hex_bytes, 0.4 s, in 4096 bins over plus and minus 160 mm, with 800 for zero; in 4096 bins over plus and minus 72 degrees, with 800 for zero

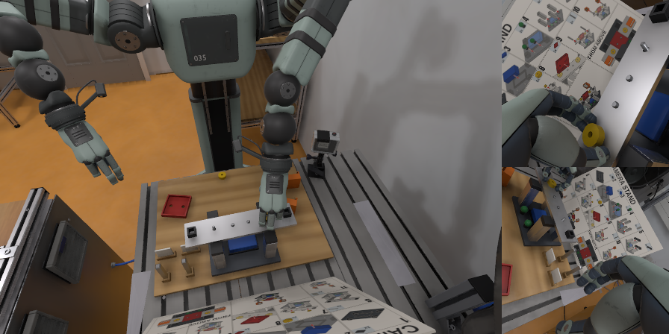R -305 413 354, -1 100 0, 67 1 -74, 44, tips 12 11 105, 20 68 106, 6 68 105, -8 34 55. L 34 501 294, 0 100 1, 7 -1 100, 27, tips 12 -19 104, 20 -59 106, 5 -60 105, -9 -34 53. Base. Camera 635, 0 75 66, 100 0 0

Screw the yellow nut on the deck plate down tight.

7FB7FD80180080080072480080080080080080080080080080080080080A7F57F680C80A2BED7E80D7557D97F38607E78008537E78018057F9800800800
